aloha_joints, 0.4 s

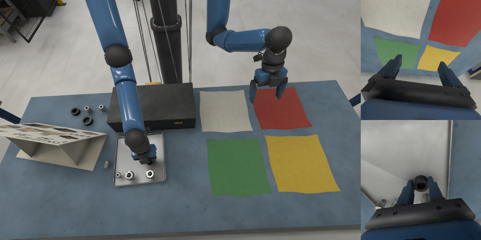R joints -9 29 48 -1 -72 9, 608 -131 26, 10 1 -99, 0 100 1, 37. L joints 26 1 124 2 -104 -25, 445 382 228, 32 11 -94, -2 99 11, 94. Torso joints 837. Base. Camera 806 29 788, -46 0 -89, 8 100 -4
[0.449, 0.014, 2.156, 0.038, -1.821, -0.432, 1.00, -0.164, 0.513, 0.838, -0.012, -1.250, 0.165, 0.39, 0.837, 0.000, 0.000, 0.000]

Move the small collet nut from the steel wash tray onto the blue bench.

[0.449, 0.013, 2.158, 0.039, -1.821, -0.433, 1.00, -0.161, 0.432, 1.167, -0.013, -1.486, 0.159, 0.00, 0.837, 0.000, 0.000, 0.000]
